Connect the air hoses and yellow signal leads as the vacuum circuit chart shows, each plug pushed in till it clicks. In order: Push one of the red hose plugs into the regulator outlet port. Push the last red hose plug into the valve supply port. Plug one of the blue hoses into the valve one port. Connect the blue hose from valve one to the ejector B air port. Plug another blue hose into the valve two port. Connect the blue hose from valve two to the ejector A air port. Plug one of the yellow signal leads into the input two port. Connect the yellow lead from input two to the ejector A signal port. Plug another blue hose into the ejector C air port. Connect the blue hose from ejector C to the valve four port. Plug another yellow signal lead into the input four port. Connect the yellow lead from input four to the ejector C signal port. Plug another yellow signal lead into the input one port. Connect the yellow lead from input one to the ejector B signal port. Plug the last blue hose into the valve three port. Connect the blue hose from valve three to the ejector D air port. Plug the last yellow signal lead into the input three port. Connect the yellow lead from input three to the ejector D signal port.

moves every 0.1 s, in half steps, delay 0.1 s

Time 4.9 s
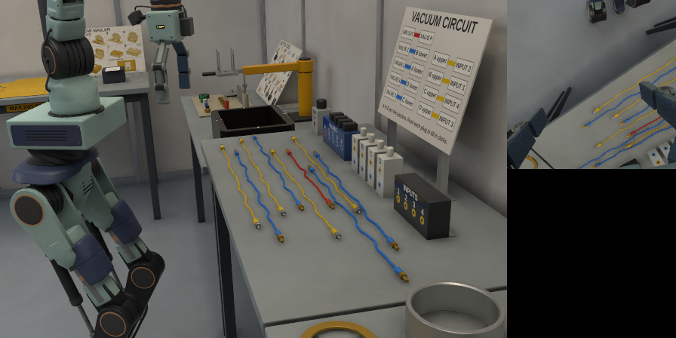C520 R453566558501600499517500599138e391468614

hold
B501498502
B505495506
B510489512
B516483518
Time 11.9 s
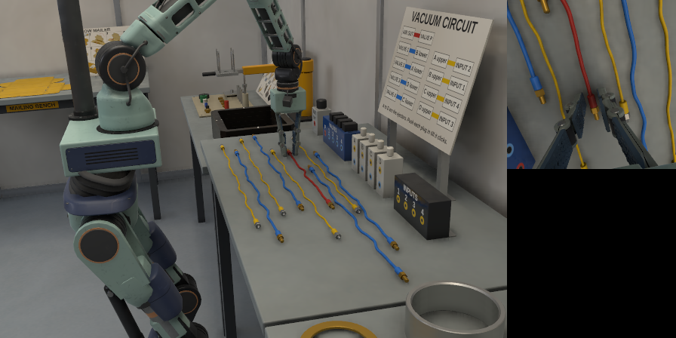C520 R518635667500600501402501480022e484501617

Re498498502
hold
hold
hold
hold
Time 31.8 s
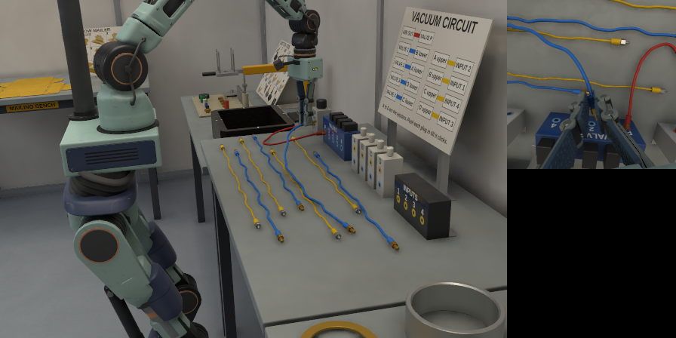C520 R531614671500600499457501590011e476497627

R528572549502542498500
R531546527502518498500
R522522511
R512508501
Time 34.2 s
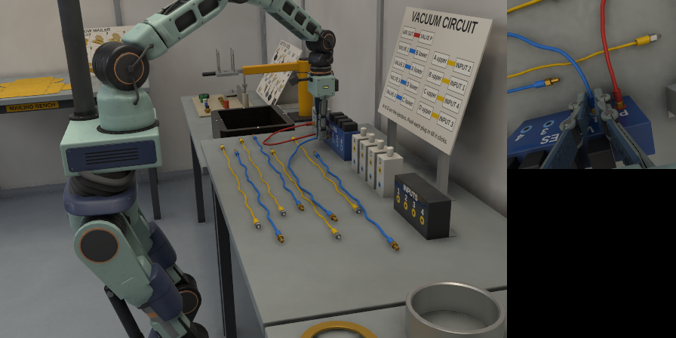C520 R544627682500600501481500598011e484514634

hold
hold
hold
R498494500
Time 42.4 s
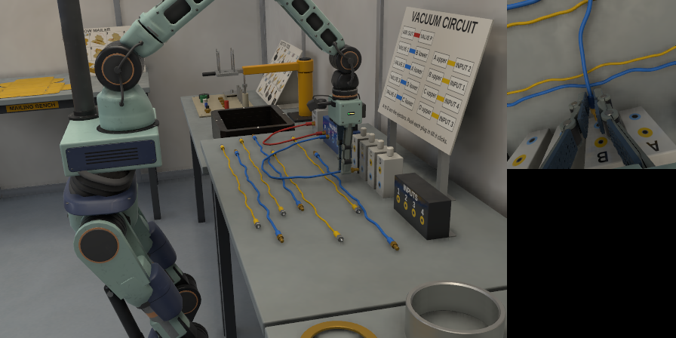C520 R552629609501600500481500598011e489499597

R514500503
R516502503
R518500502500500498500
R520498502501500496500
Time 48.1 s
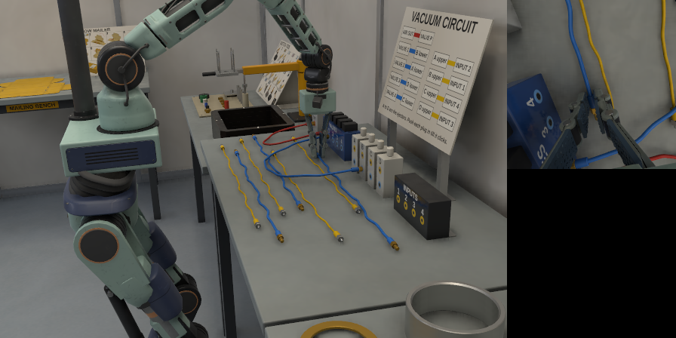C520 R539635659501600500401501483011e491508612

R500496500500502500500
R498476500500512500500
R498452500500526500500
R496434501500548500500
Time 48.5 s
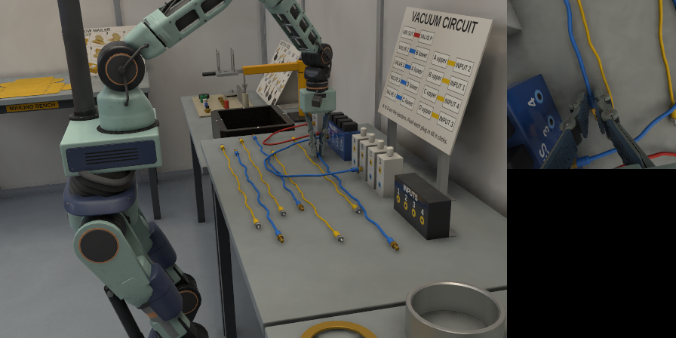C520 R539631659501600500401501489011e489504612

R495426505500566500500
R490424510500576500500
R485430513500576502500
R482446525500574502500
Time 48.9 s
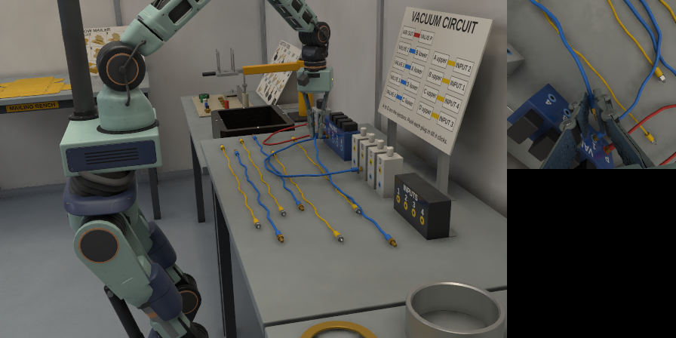C520 R537615660501600501408501538011e480494614

R482468537500576500500
R488514536498576500500
R499552531500576500500
R511572523500574500500
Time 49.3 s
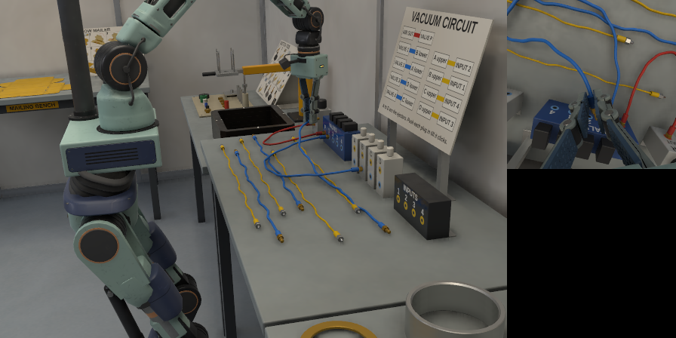C520 R534613667501600500443501582011e477496622

R517570516500570500500
R524554511500544498500
R527536506
R518518502
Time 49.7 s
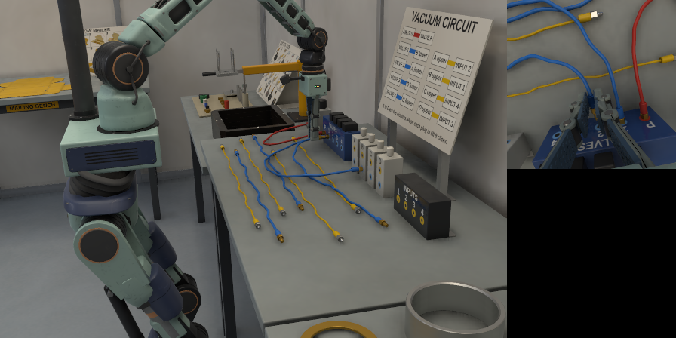C520 R538626670500600500481500598011e481505629

R506506501502500500500
hold
hold
R506498499
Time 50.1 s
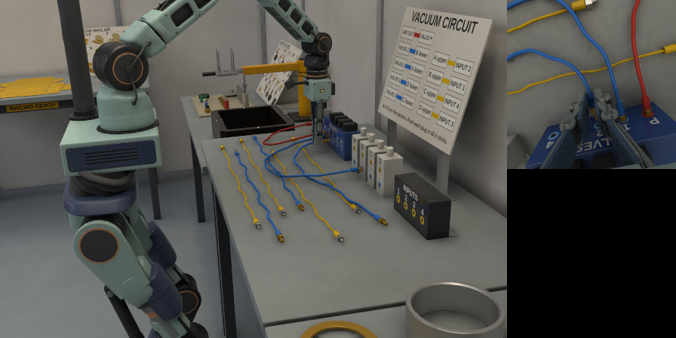C520 R540628671500600501481500598011e482506629

R514498501
R516500503
R518500504500500498500
R520498504
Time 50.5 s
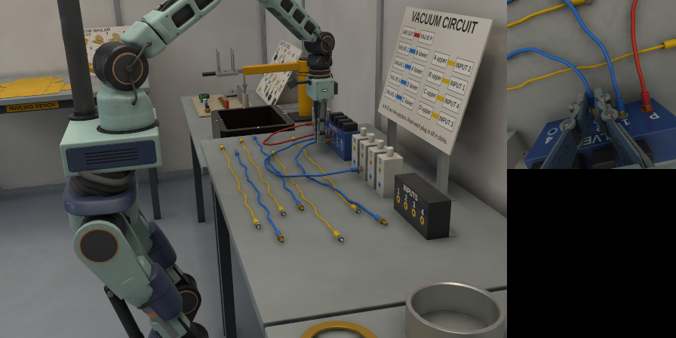C520 R542627671500600501481499598011e483508629

R525496506501500494500
R531494507502500492500
R533492507502500490500
R533492507503500488500
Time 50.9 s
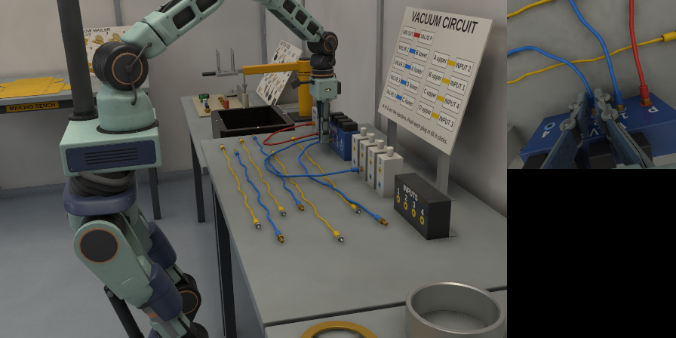C520 R545627672501600500481500598011e484510630

R525492506502500492500
R510496502502500498500
R498500500502500502500
R496500499500500502500
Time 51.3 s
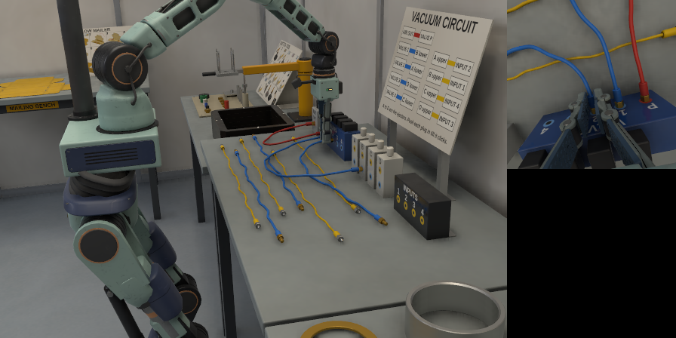C520 R546627672501600501481500598011e485510629

hold
R496500499500500502500
hold
R496500499500500502512
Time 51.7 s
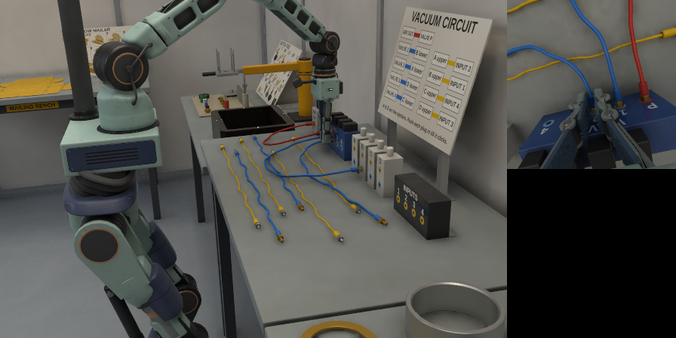C520 R546627672501600500481500598011e485510629

hold
hold
R500500500
R500496500
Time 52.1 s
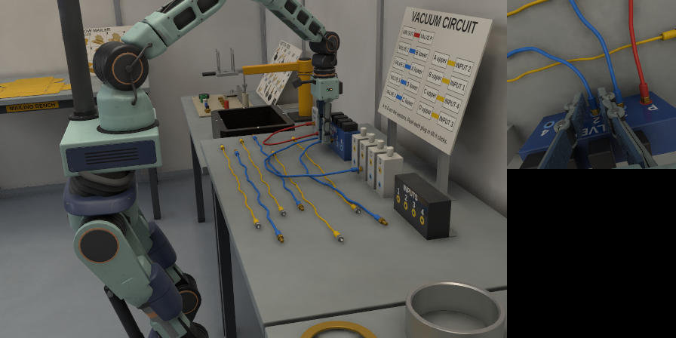C520 R545627672500600500481500598023e485510629

R497470495
R491440484500502500500
R488428450500510500500
R488436415500520500500
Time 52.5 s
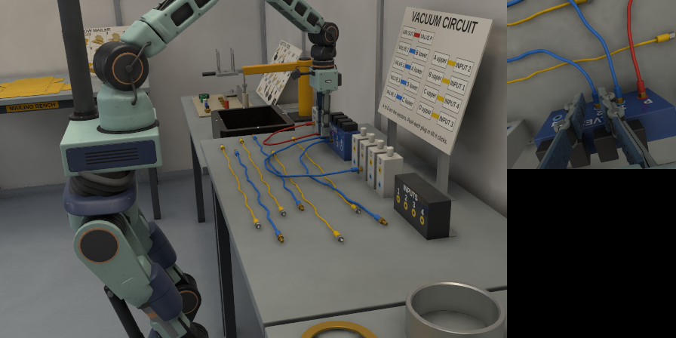C520 R544617667500600500484500599023e481502625

R493454390500532500500
R499470381500540500527
R509482377500542502500
R513490376500542502500
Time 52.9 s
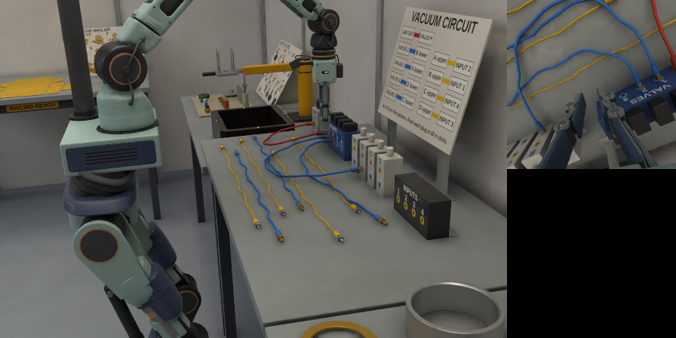C520 R544609642501600501511499599030e476490613

R513494374498542502500
R515496376498540502500
R519500377500540500500
R520502373500542500500
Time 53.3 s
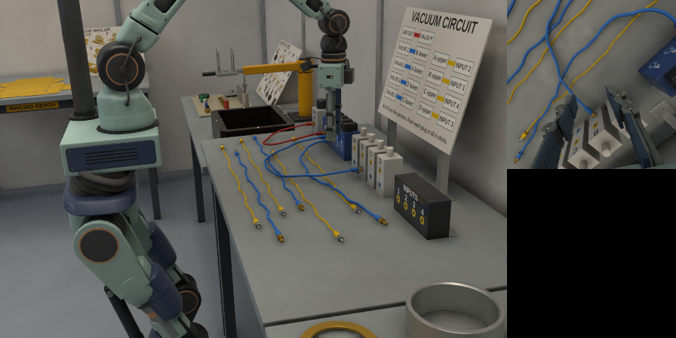C520 R547608614501600501541499591050e477488603

R521504376498542500500
R523506376498542500500
R523508378500542500500
R523508376500542500500
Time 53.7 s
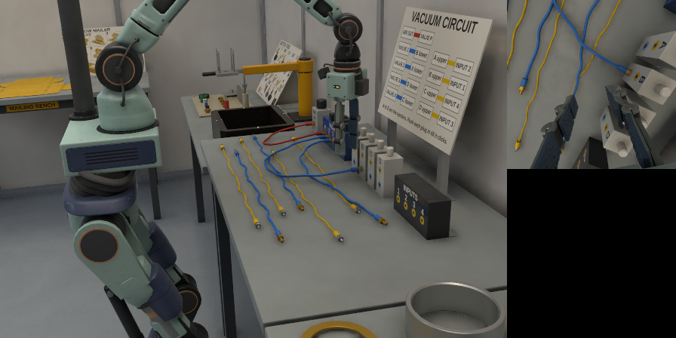C520 R552610587501600501568499573050e480490594

R525510378498542500500
R527512379498540500500
R527516379498540500500
R526520383498540500500
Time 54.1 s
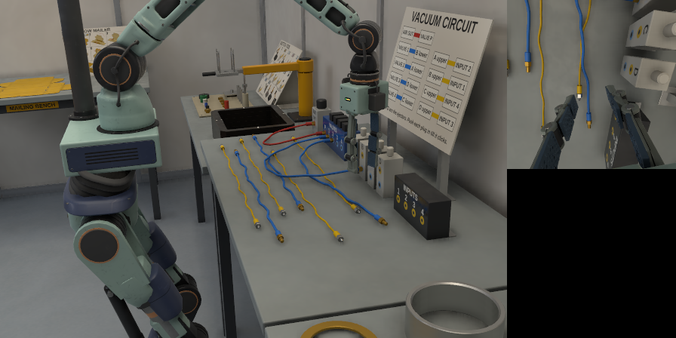C520 R558612563500600500585500552050e485494587

R520526408498528498500
R514526437500514498500
R508514471
R502504490
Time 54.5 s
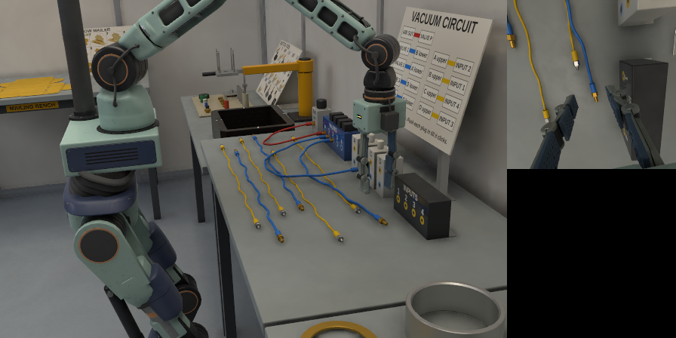C520 R561617545500600501593499536050e491503577

R500500502498500500500
hold
hold
R500514502500500500473
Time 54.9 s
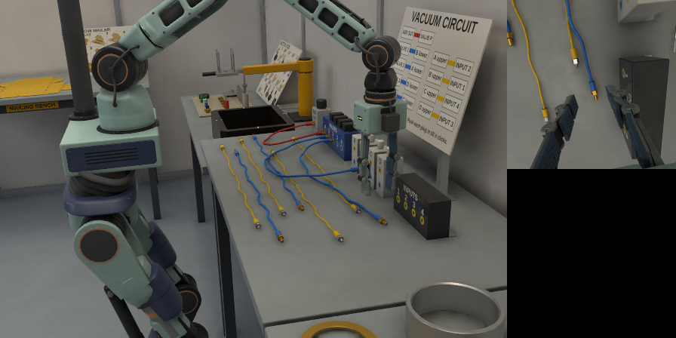C520 R562617545501600500593499536050e492504577

R501528504
R501542504
R501546504
R499540504
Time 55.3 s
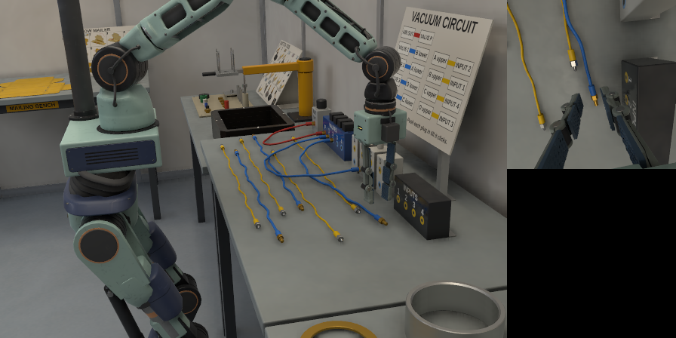C520 R562625546500600500593500536023e494508577

R500532502
R500532500
R500532500
R500526500
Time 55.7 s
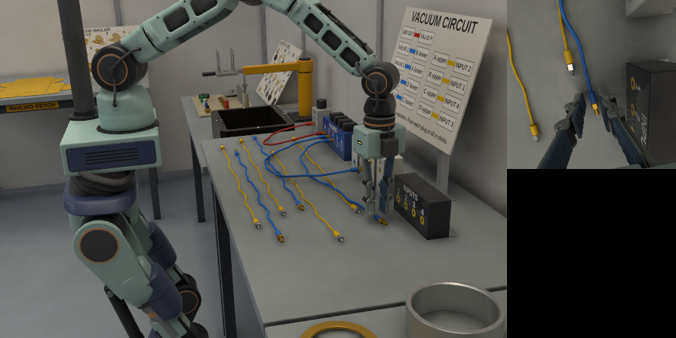C520 R562632546500600500593500536023e496512576

R500516500
R500508500
hold
R500500500
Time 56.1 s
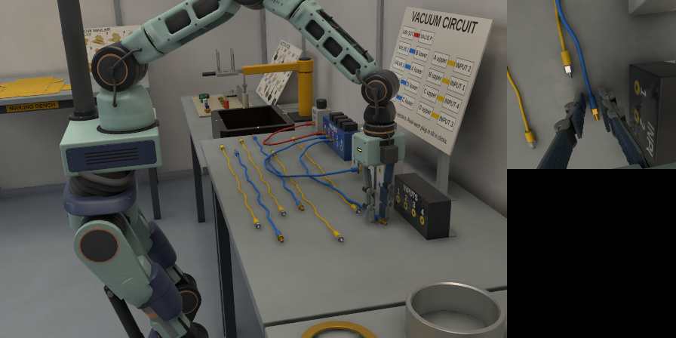C520 R562635546501600500593499536023e497513576

hold
R500500500500500500477
hold
hold
hold
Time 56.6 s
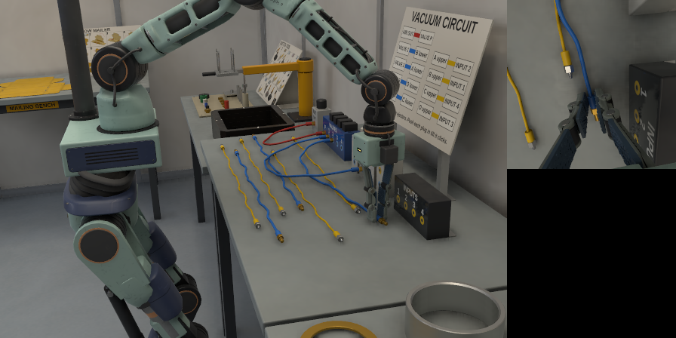C520 R562635546501600500593499536011e497513576

hold
hold
R500494500
R500466502
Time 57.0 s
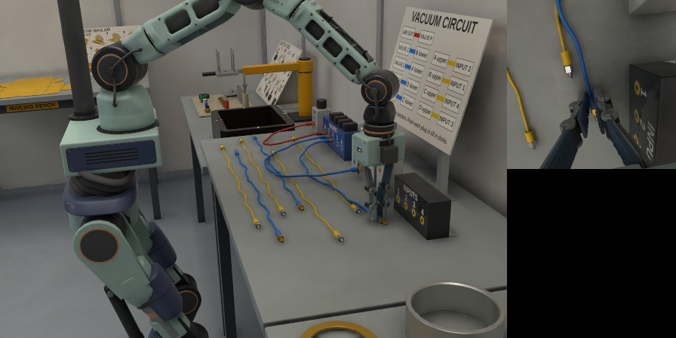C520 R562635546501600500593499536011e497513576

R497432505500496500500
R495398515500478500500
R489382530500460500500
R483378548500450502500
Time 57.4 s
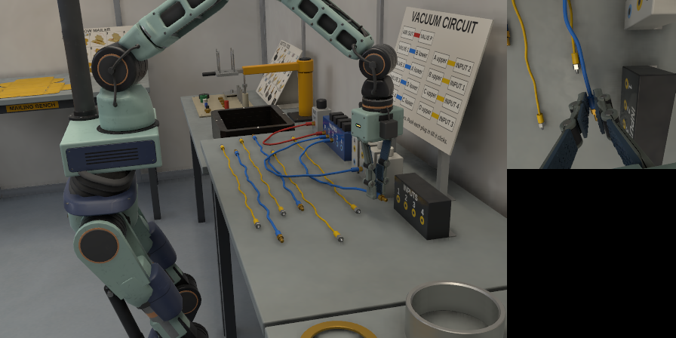C520 R561614550502600500587498550011e489500579

R478390563500450502500
R474404582500450502500
R470422600500450502500
R468448616502452502500
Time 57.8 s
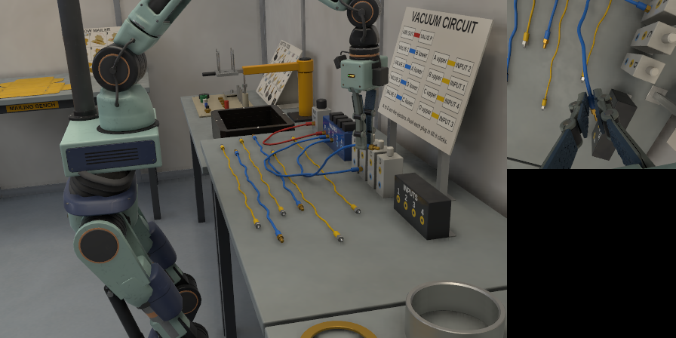C520 R555595564502600499566499575011e479488583

R469472624502452502500
R470500627500450502500
R473524625500450502500
R478548618502452502500
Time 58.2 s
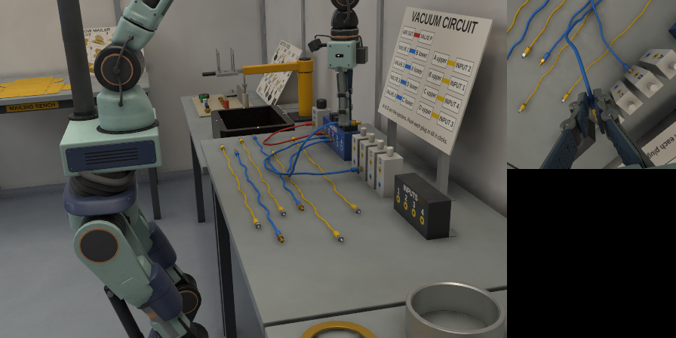C520 R548591591501600499533500594011e470481592

R483568607502452502500
R489588598502450500500
R493602587502452500500
R502612568502462498500
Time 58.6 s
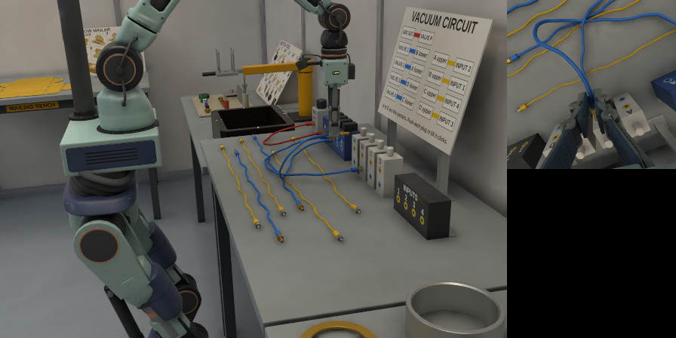C520 R545607614500600499497501600011e474485599

R511612552502476498500
R520584531502488498500
R521552515
R514520503
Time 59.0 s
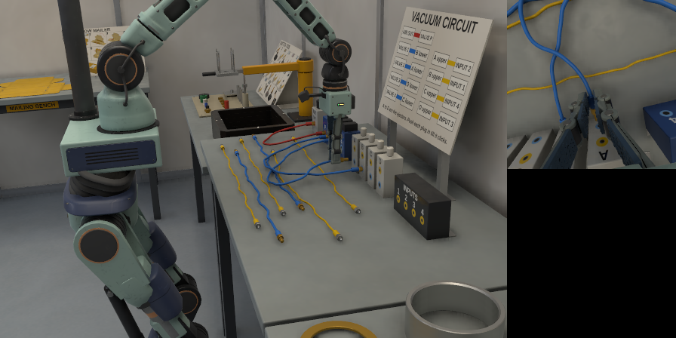C520 R548629624500600500480500598011e487499605

R504504499
hold
hold
R508500502
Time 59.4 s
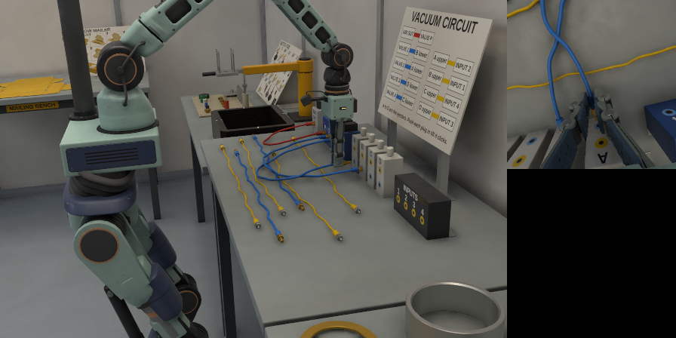C520 R549629624501600501481500598011e487499605

R514500503
R518500504
R518500504
R520498502499500496500
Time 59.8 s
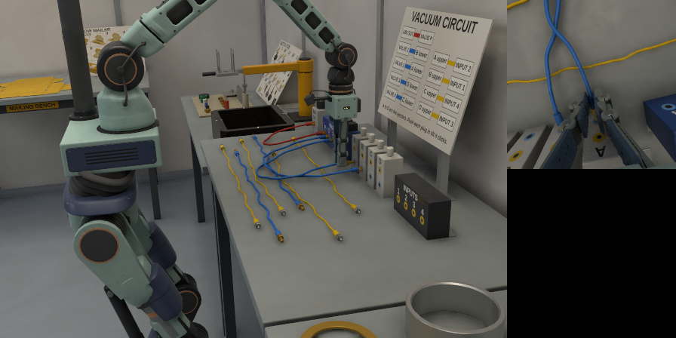C520 R552629624500600501481500598011e488501606

R526496504499500494500
R534494505502500492500
R536492506502500490500
R536492506503500488500
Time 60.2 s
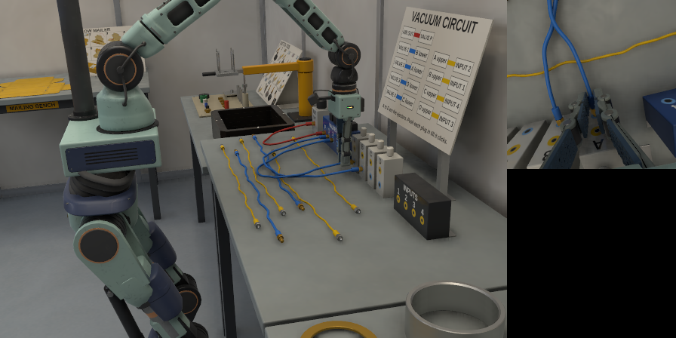C520 R554629625501600500480500598011e489503606

R523494505502500492500
R512496503501500496500
R500500500500500502500
R496500499499500504500
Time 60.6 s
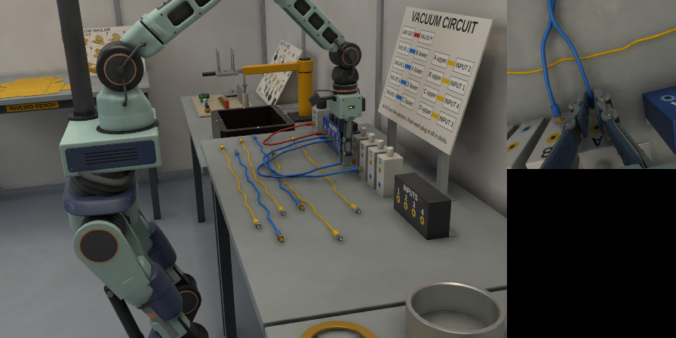C520 R555629625501600500481500598011e490503606

hold
hold
R498502500500500500512
hold
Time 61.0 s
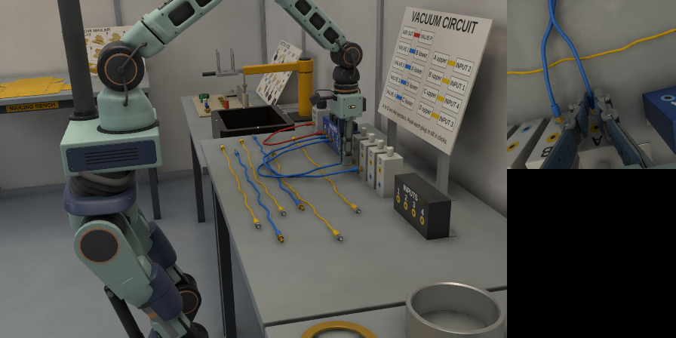C520 R555629625501600500481500598011e490503606

hold
hold
R498494498
R495468497
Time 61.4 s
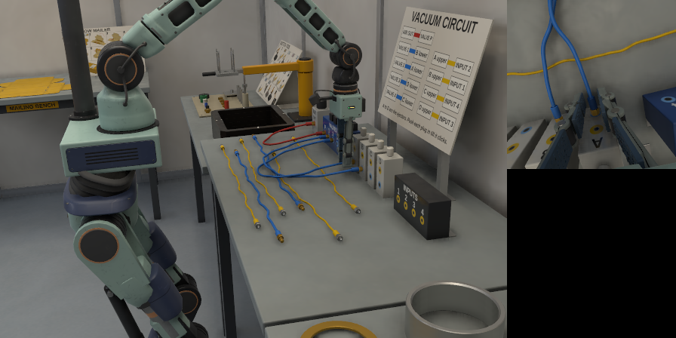C520 R554629625501600500481500598023e490503606

R490438490500506500500
R479424467500532500500
R472424439500560500500
R472442412500572502500
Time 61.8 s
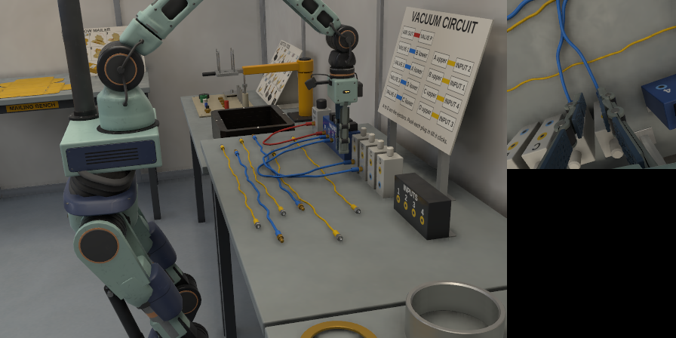C520 R551616620501600500497500600023e484495604

R480462395500572502527
R490482385500572500500
R497494383500572500500e498492461
R503504384500572500500
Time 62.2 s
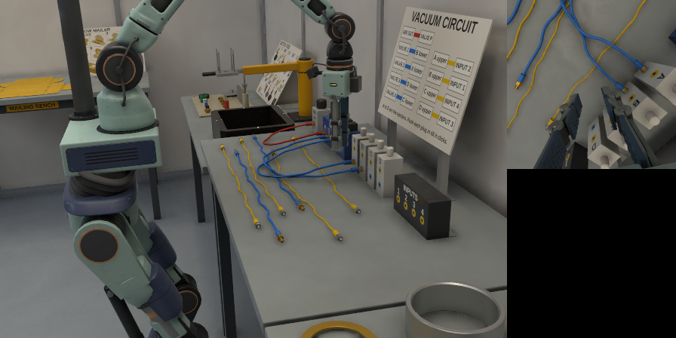C520 R548609597501600500550499587043e477487598

R507510385500572500500
R509518385500572500500
R511526392500568500500
R511532412498552500500
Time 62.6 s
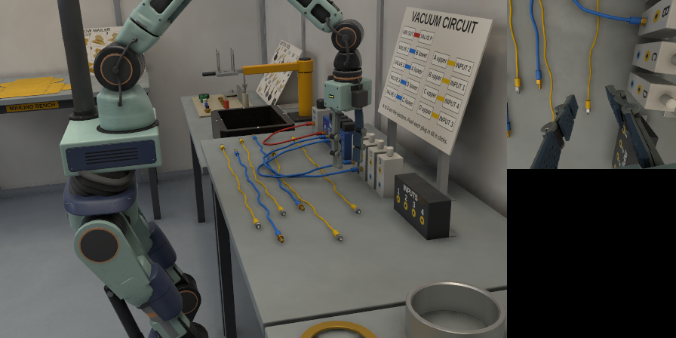C520 R549612571501600501588499548050e480489590

R508532444498532500500
R504520474498514500500
hold
hold
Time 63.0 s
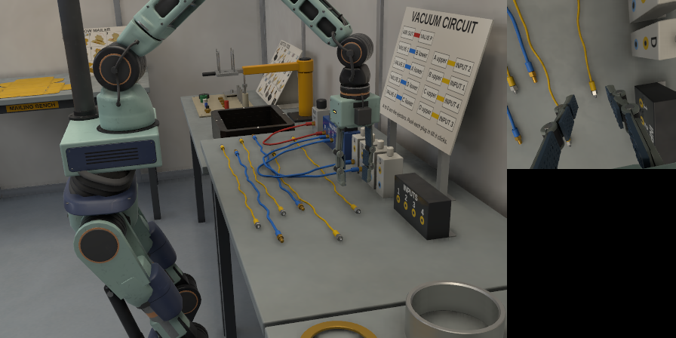C520 R551617561501600500596499528050e485494586

hold
R501514504500500500473
R501528504
R501542506
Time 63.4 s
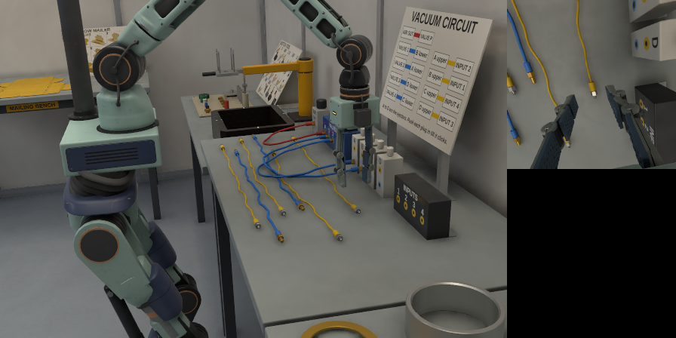C520 R551619561501600500596499528047e485495586

R499548504500502500500
R499542504
R500532502
R500530500
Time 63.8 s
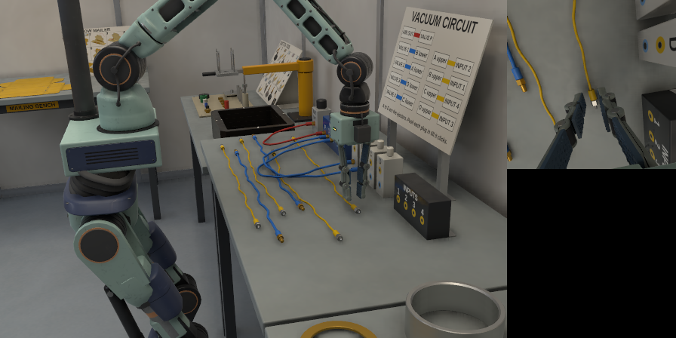C520 R551628562501600500596499527023e489499586

R500532500
R500526500
R500516500
hold
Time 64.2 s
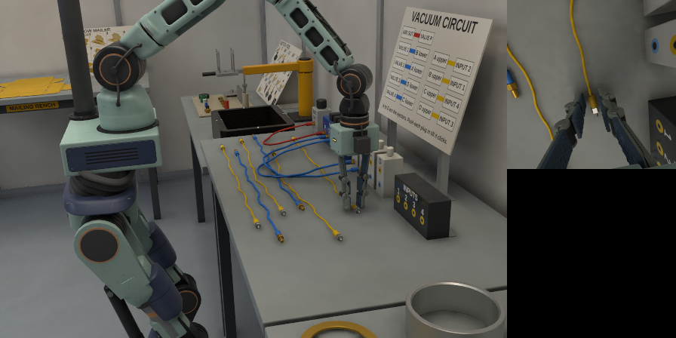C520 R551634562501600500596499528023e492503585

R500502500
hold
hold
R500500500500500500478
hold
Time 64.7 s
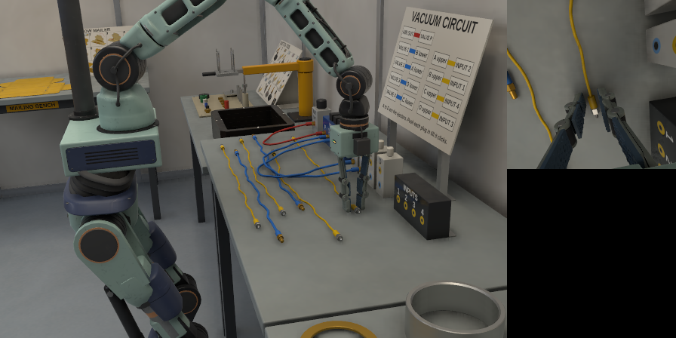C520 R551635562501600500596499528023e492503585

hold
hold
hold
hold
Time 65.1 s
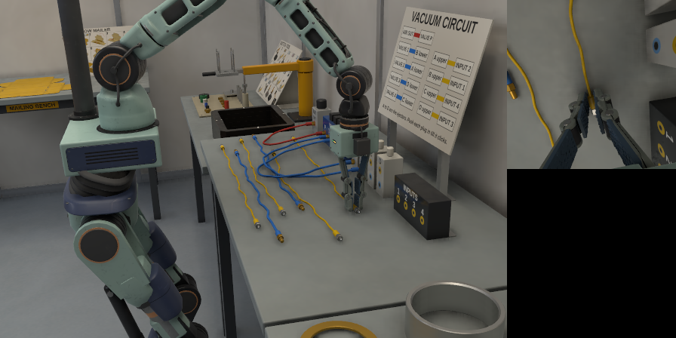C520 R551635562501600500596499528011e492503585

R500494498500498500500
R502468490500492500500
R504440480500480500500
R508420455500456500500
